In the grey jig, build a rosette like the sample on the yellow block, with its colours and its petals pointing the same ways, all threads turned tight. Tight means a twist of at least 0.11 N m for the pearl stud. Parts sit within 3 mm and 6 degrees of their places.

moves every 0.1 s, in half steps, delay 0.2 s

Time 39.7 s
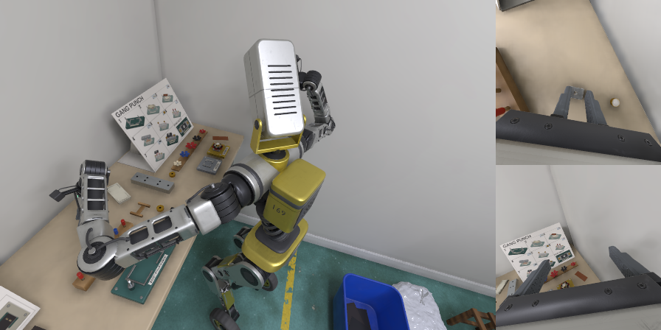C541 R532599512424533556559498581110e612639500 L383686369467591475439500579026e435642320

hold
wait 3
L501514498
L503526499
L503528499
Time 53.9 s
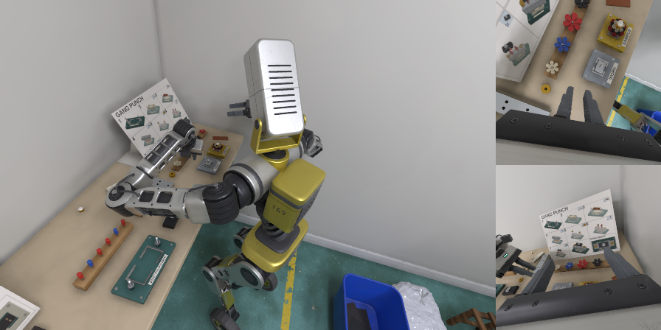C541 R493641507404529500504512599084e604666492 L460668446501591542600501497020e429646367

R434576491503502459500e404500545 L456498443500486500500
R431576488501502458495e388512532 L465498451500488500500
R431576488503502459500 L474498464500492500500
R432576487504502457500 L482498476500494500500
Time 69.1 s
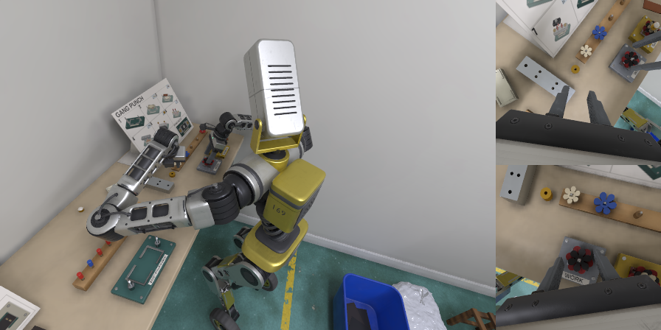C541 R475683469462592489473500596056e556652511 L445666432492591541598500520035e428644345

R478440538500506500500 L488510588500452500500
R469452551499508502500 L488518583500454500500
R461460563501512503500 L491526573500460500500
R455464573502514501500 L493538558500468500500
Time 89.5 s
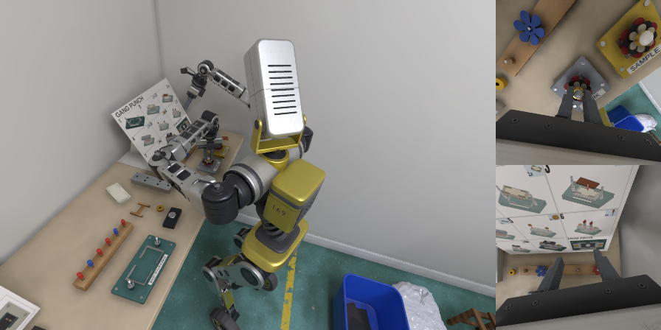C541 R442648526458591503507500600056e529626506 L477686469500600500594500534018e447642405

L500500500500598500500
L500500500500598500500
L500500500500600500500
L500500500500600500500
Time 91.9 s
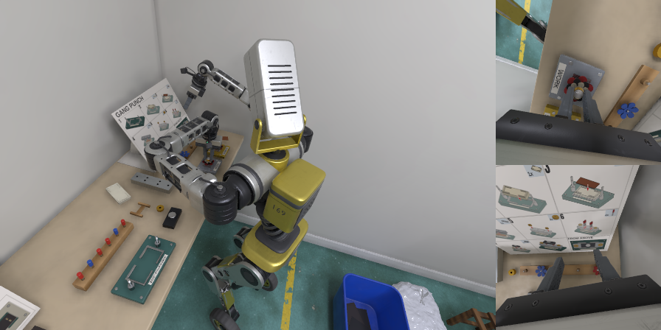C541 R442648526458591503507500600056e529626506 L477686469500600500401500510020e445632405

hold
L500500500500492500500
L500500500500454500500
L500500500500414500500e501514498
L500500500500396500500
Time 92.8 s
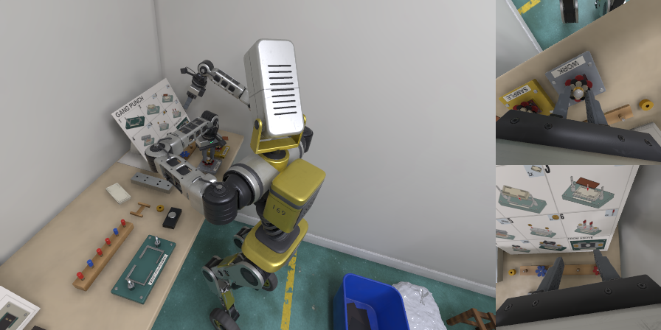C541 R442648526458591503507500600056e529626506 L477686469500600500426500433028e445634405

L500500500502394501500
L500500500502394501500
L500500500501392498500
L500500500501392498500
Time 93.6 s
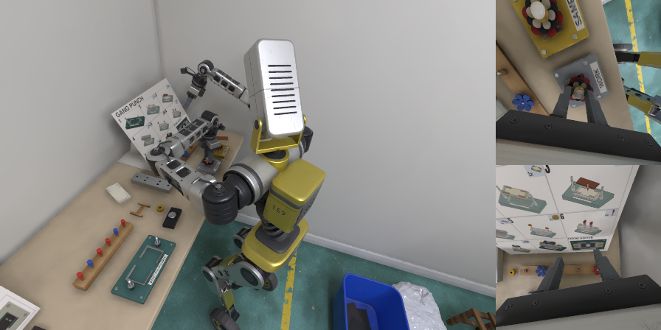C541 R442648526458591503507500600056e529626506 L477686469500600500571500430028e446638405

L500500500500394500500
L500500500500392500500
L500500500500392500500
L500500500502394501500
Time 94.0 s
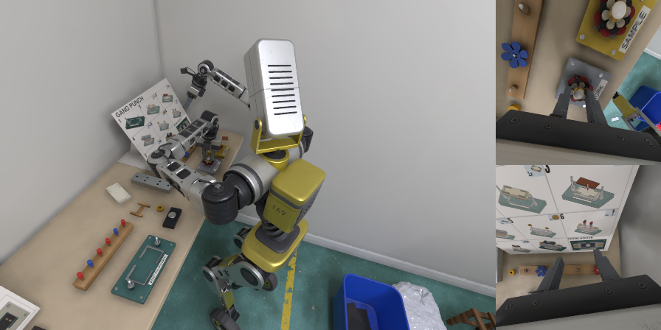C541 R442648526458591503507500600056e529626506 L477686469500600500600500503028e446640405

L502500501502394501500e500500500
L500500500500392500500
L500500500500392500500
L500502500500392500500e498496499
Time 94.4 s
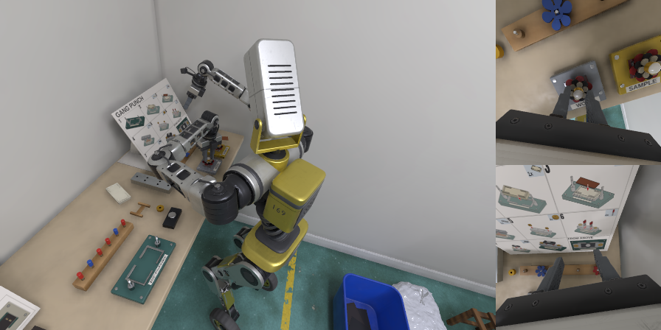C541 R442648526458591503507500600056e529626506 L477686469500600500567500574028e447642405

L500500500500392500500
L498500499500392500500
L500500500501396498500
L500500500500414500500
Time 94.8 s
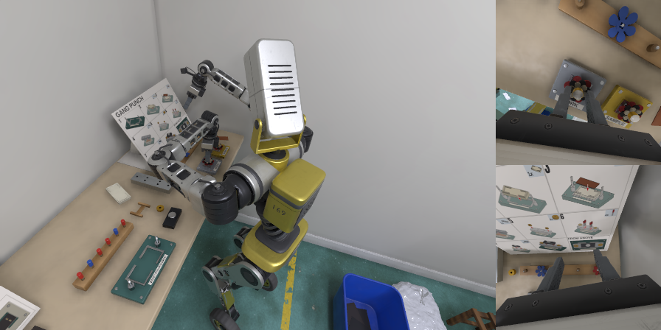C541 R442648526458591503507500600056e529626506 L477686469500600500491500600028e447642405

L500500500500436500500
L500500500500464500500
hold
L500500500
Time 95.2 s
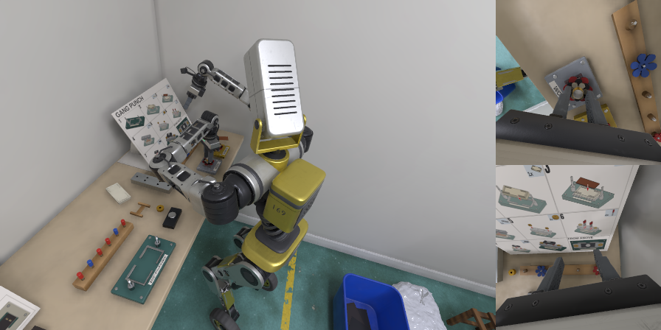C541 R442648526458591503507500600056e529626506 L477686469500600500438500579028e448644405

L500500500500500500484
hold
hold
hold
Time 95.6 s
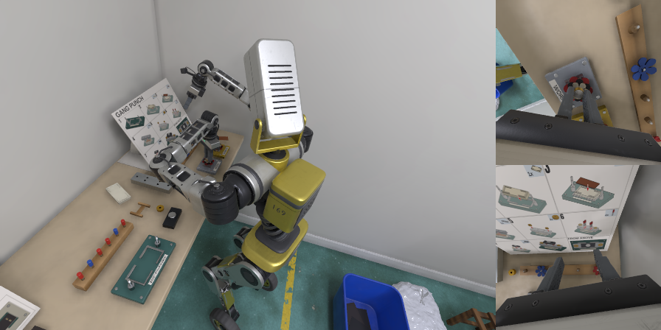C541 R442648526458591503507500600056e529626506 L477686469500600500436500577018e448644405

hold
L500500500500500500490
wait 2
L500500500500546500500
L500500500500590500500
L500500500500606500500
L500500500500606500500
L500500500499608502500
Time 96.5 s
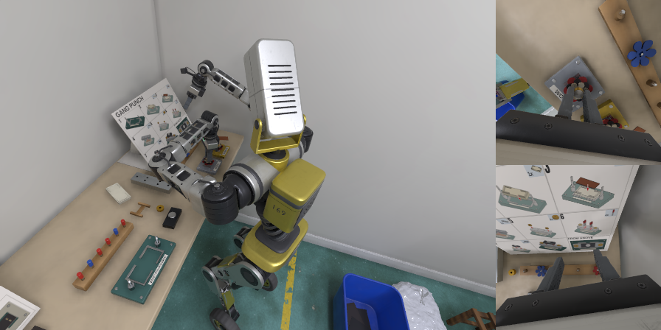C541 R442648526458591503507500600056e529626506 L477686469500600500465500594018e447643405

L500500500499608502500
L500500500500608500500
L498500499500606500500
L498500499500606500500
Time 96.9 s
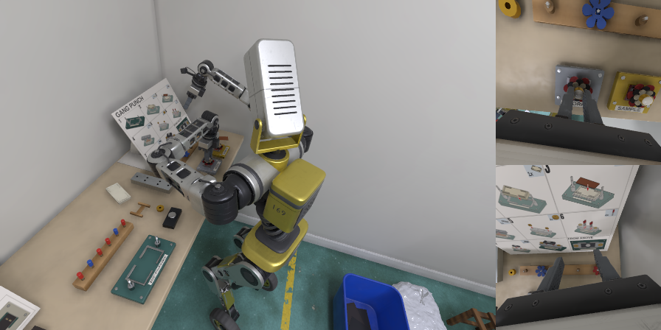C541 R442648526458591503507500600056e529626506 L477686469500600500544500590018e446639405

L498500499499608502500
L500500500499608502500
L500500500499608502500
L500502500500608500500
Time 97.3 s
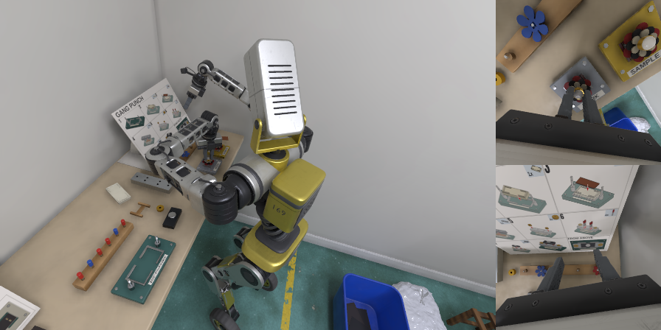C541 R442648526458591503507500600056e529626506 L477686469500600500595500530018e445636405

L498502499500606500500
L497500501500606500500
L499500502499608502500
L499500502499608502500
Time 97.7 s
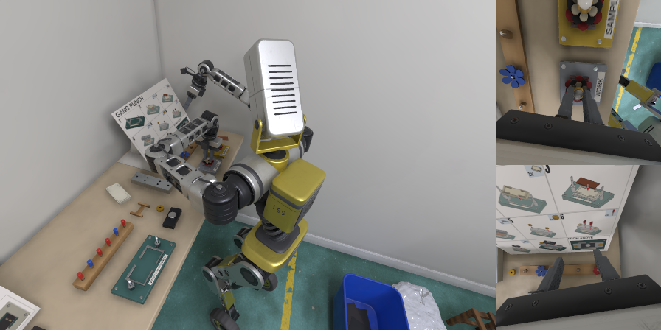C541 R442648526458591503507500600056e529626506 L477686469500600500588500452018e445634405

L499500502502608501500
L499500502502608501500e498498499
L498500499500606500500
L500502500500606500500
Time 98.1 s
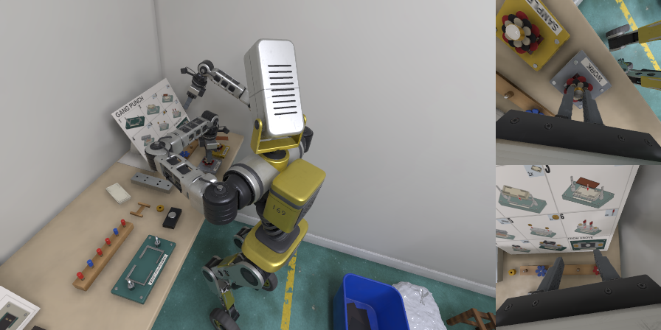C541 R442648526458591503507500600056e529626506 L477686469500600500525500403018e445632405

L499502502500608500500
L499500502499608502500
L500500500500608500500
L500500500500608500500
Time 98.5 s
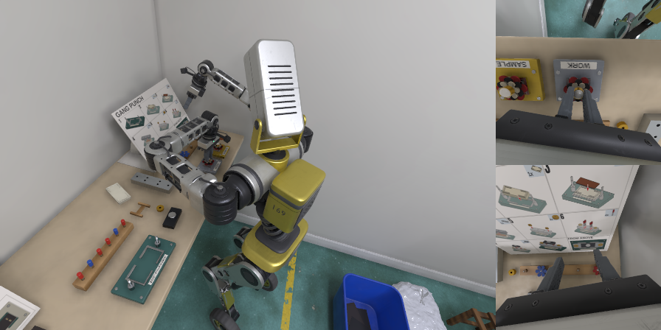C541 R442648526458591503507500600056e529626506 L477686469500600500439500421018e445631405

L500500500500604500500
L500500500500586500500
L500500500500564500500
L500500500502536501500
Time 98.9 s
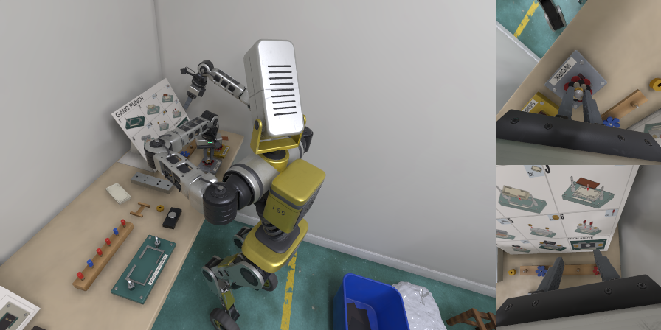C541 R442648526458591503507500600056e529626506 L477686469500600500402500479018e444630405

hold
L500500500500502500500
hold
hold
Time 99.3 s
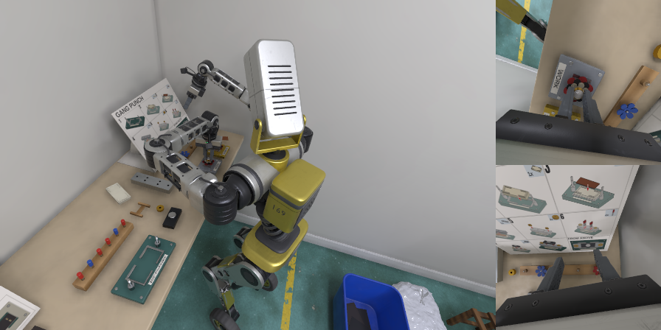C541 R442648526458591503507500600056e529626506 L477686469500600500400500509018e444629405

L500500500500500500510
hold
hold
hold
L500500500500492500500
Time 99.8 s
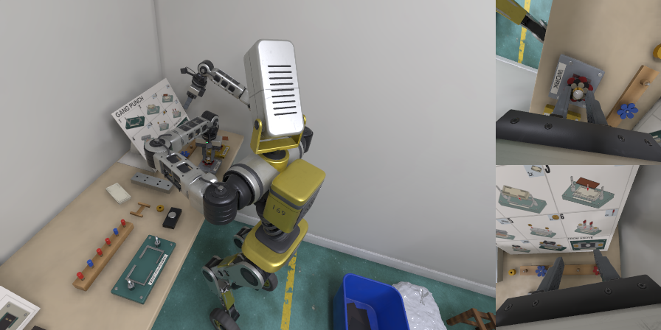C541 R442648526458591503507500600056e529626506 L477686469500600500400500509028e444630405

L500500500500454500500
L500500500500414500500
L500500500500396500500
L500500500500394500500e501514498
L500500500500392500500
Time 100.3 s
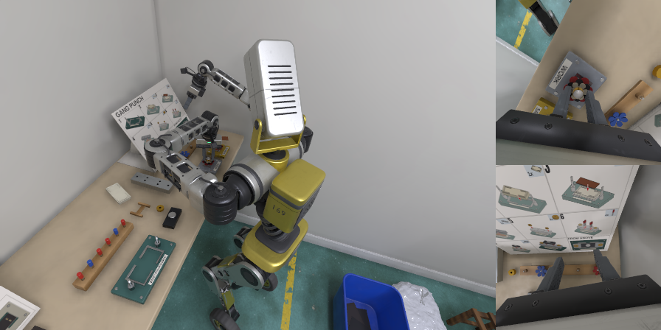C541 R442648526458591503507500600056e529626506 L477686469500600500403500476028e444630405

L500502500501392498500
L499502502502394501500
L500500500500394500500
L500500500500392500500
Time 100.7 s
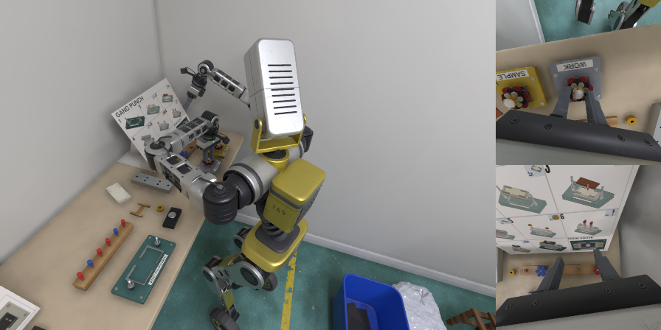C541 R442648526458591503507500600056e529626506 L477686469500600500450500413028e445632405

L500500500500392500500
L500500500501392498500
L500500500502392501500
L500500500502392501500
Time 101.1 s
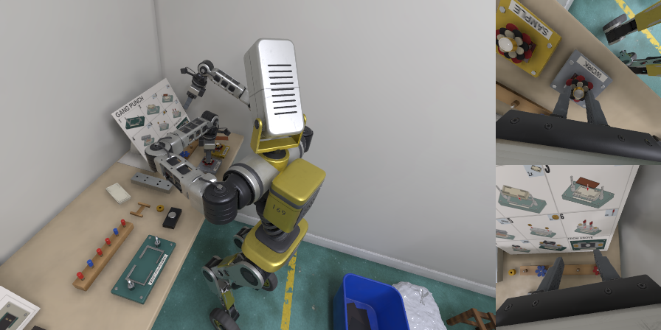C541 R442648526458591503507500600056e529626506 L477686469500600499529500404028e445633405

L502500501500394500500
L500500500500394500500
L500500500500392500500
L500500500501392498500
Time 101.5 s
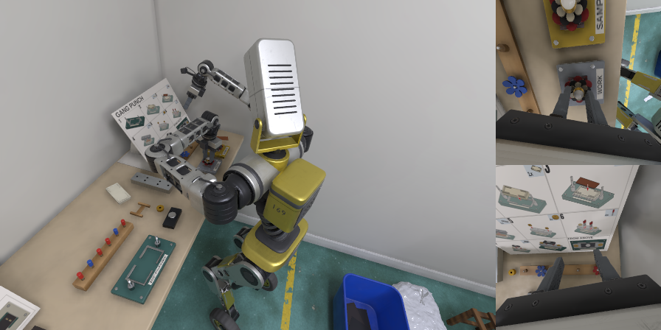C541 R442648526458591503507500600056e529626506 L477686469500600500589500455028e445635405

L500500500500392500500
L500500500500392500500
L500500500500394500500
L500500500500394500500
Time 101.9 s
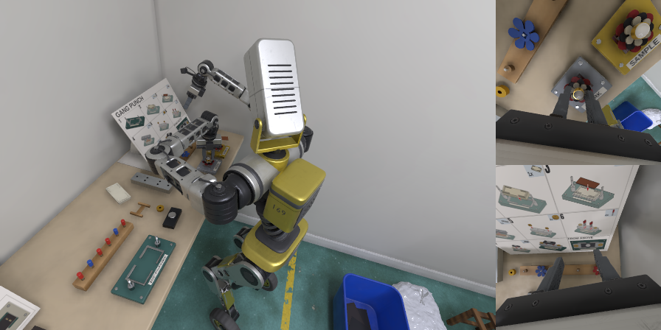C541 R442648526458591503507500600056e529626506 L477686469500600500594500534028e445636405

L500500500502392501500e504518501
L500500500500392500500
L501500498500392500500
L500500500500392500500
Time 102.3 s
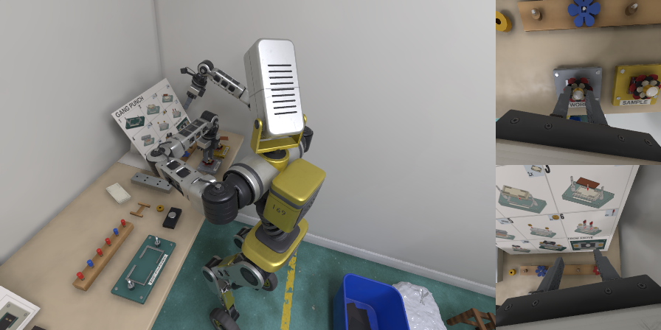C541 R442649526458591503507500600056e529626506 L477686469500600500540500592028e446639405

L500500500500396500500
L500500500500414500500
L500500500500436500500
L500500500500464500500
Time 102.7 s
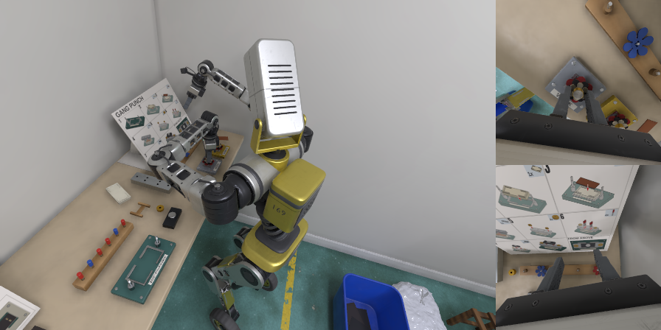C541 R442648526458591503507500600056e529626506 L477686469500600500462500592028e447642405

hold
hold
L500500500500500500484
hold
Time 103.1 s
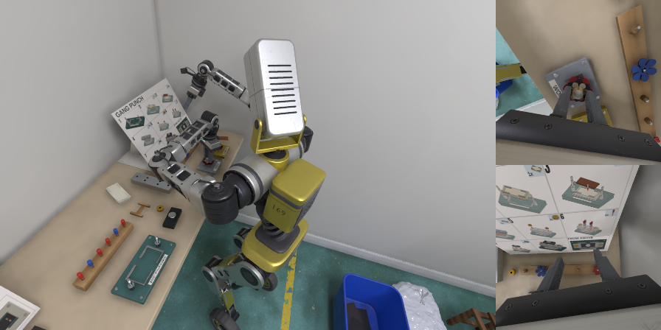C541 R442648526458591503507500600056e529626506 L477686469500600500436500577028e447643405

hold
hold
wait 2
L500500500500546500490
L500500500500592500500
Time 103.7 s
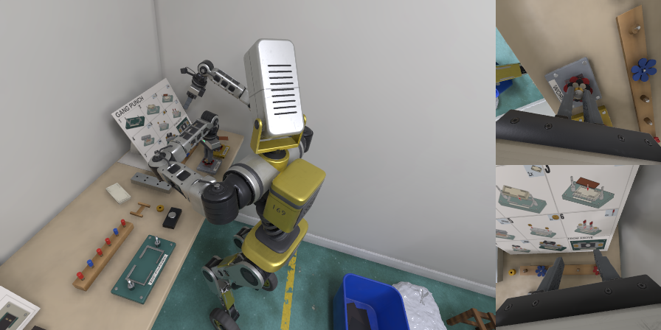C541 R442648526458591503507500600056e529626506 L477686469500600500436500577018e447643405

L500500500500606500500
L500500500500606500500
L500500500500608500500
L500500500499608502500
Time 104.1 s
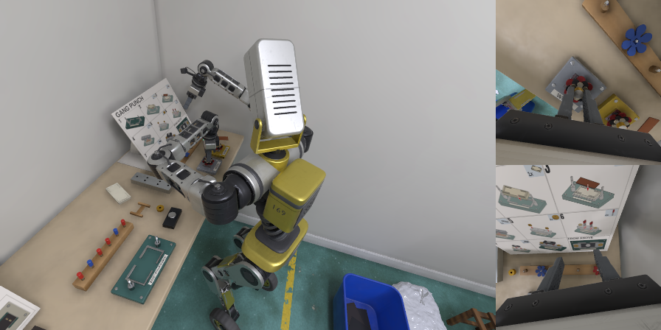C541 R442648526458591503507500600056e529626506 L477686469500600500484500599018e446641404

L500500500499608502500
L498502499500608500500
L498502499500608500500e497496498
L498500499499606502500
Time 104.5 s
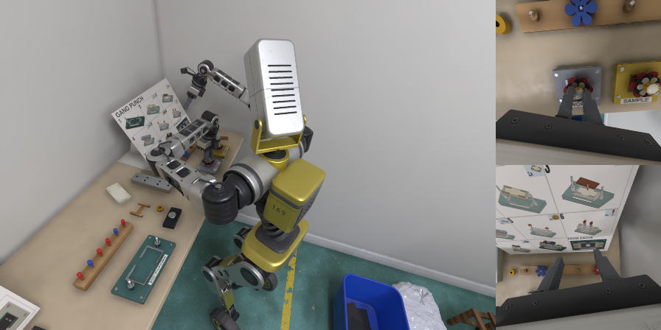C541 R442648526458591503507500600056e529626506 L477686469500600500561500579018e446638405

L498500499499606502500
L498500499499608502500
L498502499499608502500
L500502500499608502500
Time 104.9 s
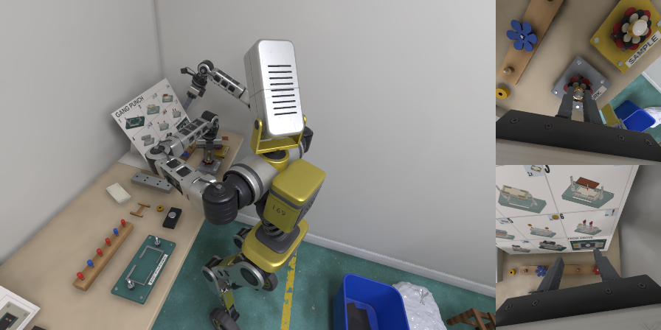C541 R442648526458591503507500600056e529626506 L477686469500600500600500501018e445635405

L499500502500608500500
L499500502500608500500
L499500502500608500500
L500500500500608500500
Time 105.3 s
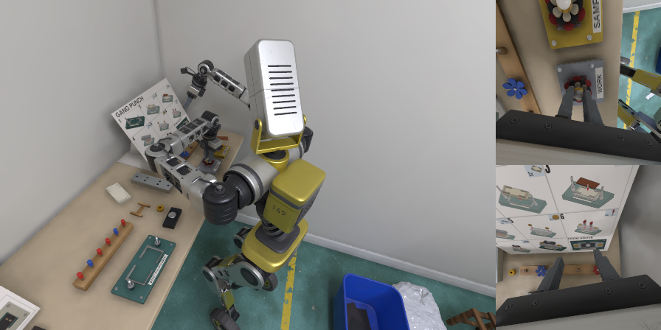C541 R442648526458591503507500600056e529626506 L477686469500600500576500435018e445634405

L500500500500606500500
L500500500502608501500
L497500501502608501500
L499500502500608500500
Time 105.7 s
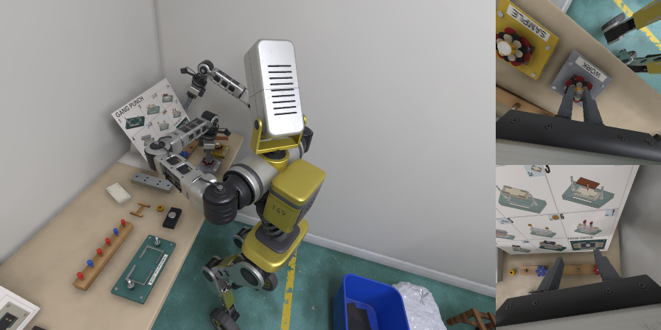C541 R442648526458591503507500600056e529626506 L477686469500600500506500400018e445632405

L499502502499608502500
L500502500499608502500e502502501
L500500500500606500500
L500500500500604500500
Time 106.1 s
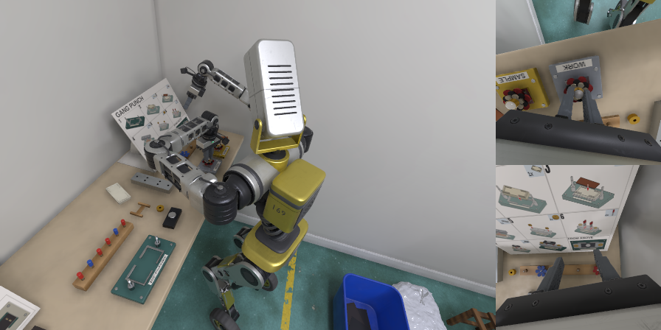C541 R442648526458591503507500600056e529626506 L477686469500600500431500428018e444630405

L500500500500588500500
L500500500500566500500
L500500500500536500500
hold
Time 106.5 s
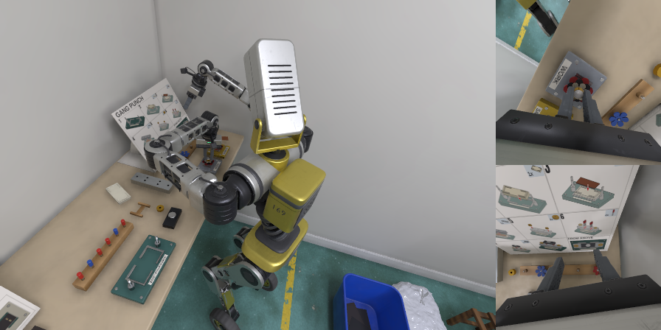C541 R442648526458591503507500600056e529626506 L477686469500600500400500494018e444630405

hold
L500500500500500500510
hold
hold
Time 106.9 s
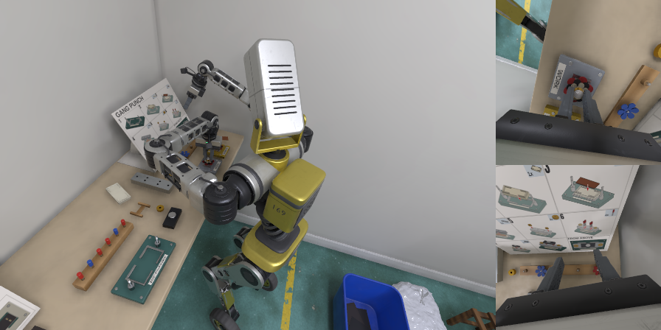C541 R442648526458591503507500600056e529626506 L477686469500600500400500510018e444630405

hold
L500500500500492500500
L500500500500454500500
L500500500500414500500
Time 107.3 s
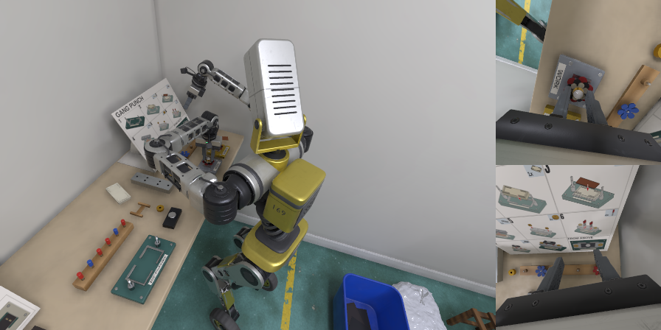C541 R442648526458591503507500600056e529626506 L477686469500600500400500510028e444630405

L500500500500396500500
L500502500500394500500
L500502500500394500500
L500500500500392500500
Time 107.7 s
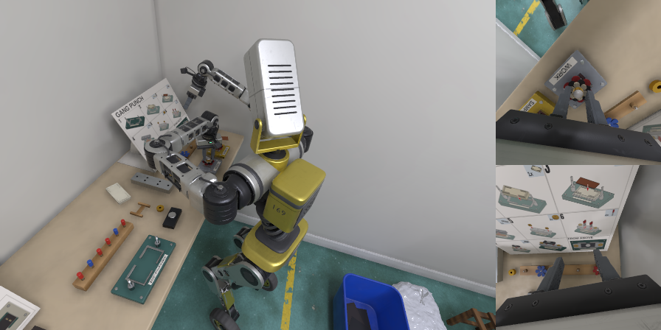C541 R442648526458591503507500600056e529626506 L477686469500600500409500458028e444630405

L500498500500392500500
L500500500502392501500
L500500500502392501500e499512497
L500500500501394498500
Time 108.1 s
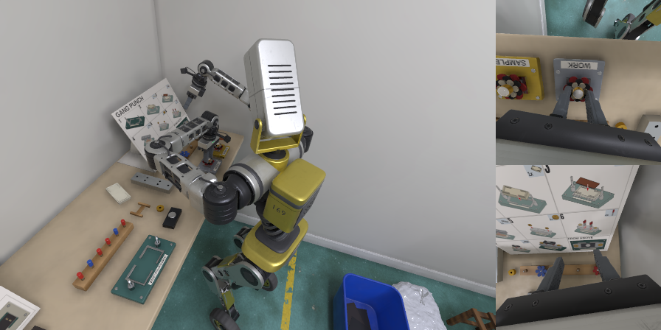C541 R442648526458591503507500600056e529626506 L477686469500600499468499405028e445631405

L500500500501394498500
L500500500500392500500
L500500500500392500500
L500500500500392500500
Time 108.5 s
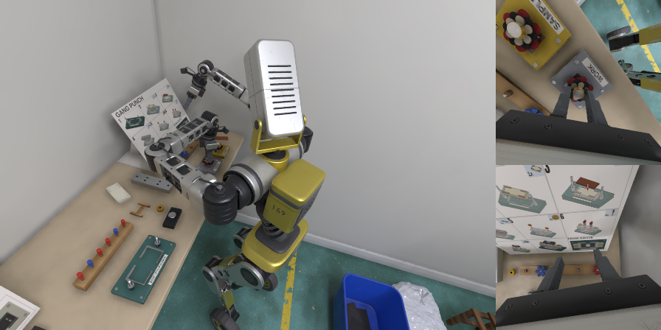C541 R442648526458591503507500600056e529626506 L477686469500600500547500412028e445633405

L500500500500392500500
L500500500500394500500
L500500500500394500500
L500500500500392500500
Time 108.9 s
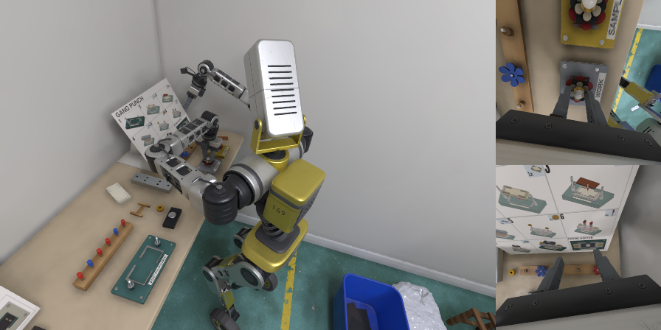C541 R442648526458591503507500600056e529626506 L477686469500600500596500473028e445635405

L500500500502392501500e503516499
L500500500502392501500
L500500500500392500500
L500500500500394500500
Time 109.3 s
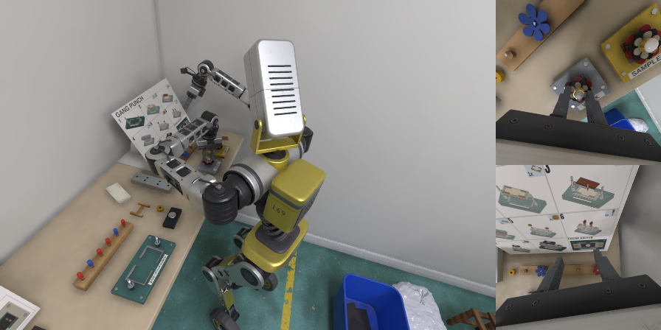C541 R442648526458591503507500600056e529626506 L477686469500600500586500551028e445637405

L500500500500394500500
L500500500500392500500
L502500501500392500500
L502500501501396498500
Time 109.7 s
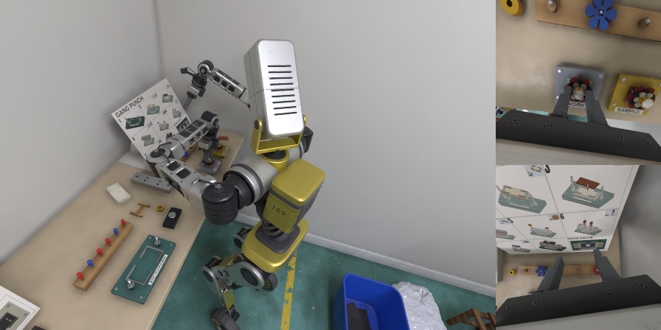C541 R442648526458591503507500600056e529626506 L477686469500600500522500598028e446640404

L500500500500412500500
L498500499500436500500
L500500500500466500500
L500500500500488500500
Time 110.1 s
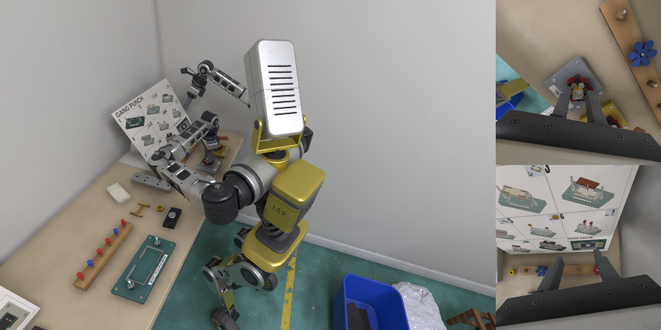C541 R442648526458591503507500600056e529626506 L477686469500600500449500586028e447642405

L500500500
L500500500500500500484
hold
hold
